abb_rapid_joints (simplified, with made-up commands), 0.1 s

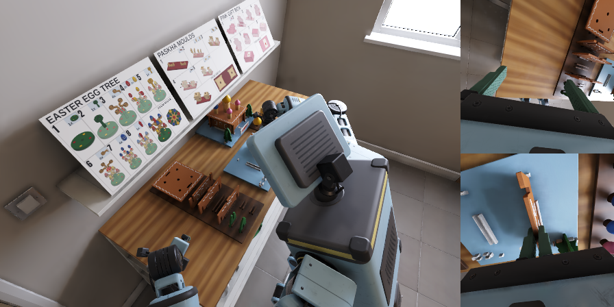R joints 125 69 -92 104 -87 93 -146, 483 -400 932, -1 1 -100, 1 -100 -1, 7. L joints 123 78 -73 116 105 -85 46, 463 343 1039, 26 -31 -91, 5 -94 33, 110. Torso joints 379. Base. Camera 154 500 1858, 36 -57 -74, -86 -51 -1
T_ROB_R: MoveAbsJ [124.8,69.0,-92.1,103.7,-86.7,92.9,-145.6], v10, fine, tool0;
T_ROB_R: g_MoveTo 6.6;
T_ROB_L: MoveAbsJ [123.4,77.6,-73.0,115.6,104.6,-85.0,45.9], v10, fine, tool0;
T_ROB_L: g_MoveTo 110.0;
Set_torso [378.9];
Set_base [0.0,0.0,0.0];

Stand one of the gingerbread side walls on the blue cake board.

T_ROB_R: MoveAbsJ [124.4,69.0,-92.2,103.7,-86.9,92.5,-145.7], v40, fine, tool0;
T_ROB_R: g_MoveTo 5.4;
